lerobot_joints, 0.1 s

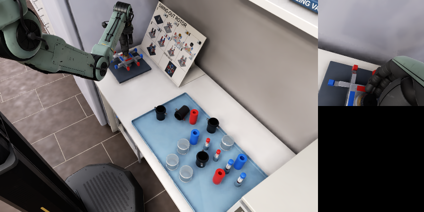R joints -37 32 73 7 -89 -25, 548 397 116, -16 -30 -94, 43 84 -34, 42, tips 19 25 148, 31 87 150, 8 87 150, -14 48 80. Torso joints 684. Base. Camera 91 -565 949, 36 51 -79, 81 -59 -2
{"j1.pos": -37.2, "j2.pos": 32.1, "j3.pos": 72.6, "j4.pos": 7.2, "j5.pos": -89.2, "j6.pos": -24.6, "grip.pos": 37, "thumb_x.pos": 19.5, "thumb_y.pos": 25.4, "thumb_z.pos": 148.4, "index_x.pos": 31.0, "index_y.pos": 86.9, "index_z.pos": 149.8, "middle_x.pos": 7.7, "middle_y.pos": 86.8, "middle_z.pos": 150.1, "ring_x.pos": -13.5, "ring_y.pos": 48.2, "ring_z.pos": 79.8, "t1.pos": 683.6, "forward.pos": 0.0, "left.pos": 0.0, "turn_left.pos": 0.0}

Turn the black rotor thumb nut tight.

{"j1.pos": -36.6, "j2.pos": 34.0, "j3.pos": 69.3, "j4.pos": 12.0, "j5.pos": -91.0, "j6.pos": -43.6, "grip.pos": 37, "thumb_x.pos": 19.6, "thumb_y.pos": 25.5, "thumb_z.pos": 148.4, "index_x.pos": 31.0, "index_y.pos": 86.1, "index_z.pos": 149.8, "middle_x.pos": 7.7, "middle_y.pos": 86.9, "middle_z.pos": 150.1, "ring_x.pos": -13.6, "ring_y.pos": 48.2, "ring_z.pos": 79.9, "t1.pos": 683.6, "forward.pos": -0.1, "left.pos": 0.0, "turn_left.pos": 0.0}
